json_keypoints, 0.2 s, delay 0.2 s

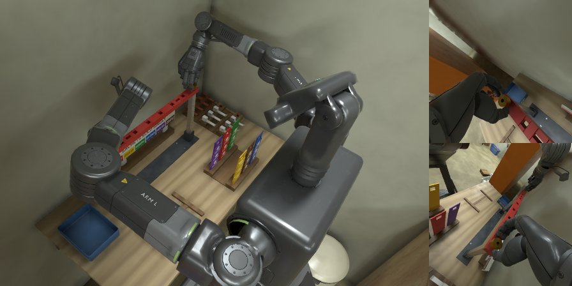R 543 -350 319, 0 0 -100, -18 98 0, 31, tips 15 24 124, 23 70 126, 6 69 125, -10 40 66, -21 39 59. L 539 81 319, 1 0 -100, -34 -94 0, 31, tips 14 -24 125, 24 -69 126, 7 -70 125, -9 -40 66, -22 -39 59. Base. Camera -45 472 1127, 32 -59 -74, -80 -59 11
{"right": {"points": [542.7, -350.8, 438.6, 547.5, -375.2, 318.5, 538.6, -325.4, 318.7], "thumb": [15.0, 24.2, 124.5], "index": [23.5, 70.1, 125.7], "middle": [6.2, 69.4, 125.4], "ring": [-9.9, 40.3, 65.8], "little": [-21.4, 39.1, 59.4]}, "left": {"points": [537.8, 80.4, 438.5, 529.9, 56.7, 318.4, 547.2, 104.6, 318.7], "thumb": [14.4, -23.6, 124.6], "index": [24.0, -69.5, 125.5], "middle": [6.8, -69.6, 125.3], "ring": [-9.4, -40.1, 65.8], "little": [-21.5, -38.8, 59.4]}, "base": [0.0, 0.0, 0.000]}

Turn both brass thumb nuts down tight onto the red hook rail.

{"right": {"points": [545.6, -351.0, 436.2, 550.1, -375.8, 316.2, 541.3, -326.1, 316.2], "thumb": [15.4, 24.3, 124.5], "middle": [6.2, 68.8, 125.4], "little": [-20.7, 39.2, 58.7]}, "left": {"points": [539.5, 79.3, 437.4, 531.0, 55.3, 317.3, 548.7, 103.7, 317.5], "thumb": [14.5, -23.4, 124.6], "index": [24.0, -69.6, 125.6], "middle": [6.8, -69.5, 125.3], "ring": [-9.4, -40.1, 66.0], "little": [-20.6, -38.6, 59.3]}, "base": [0.1, -0.1, 0.000]}
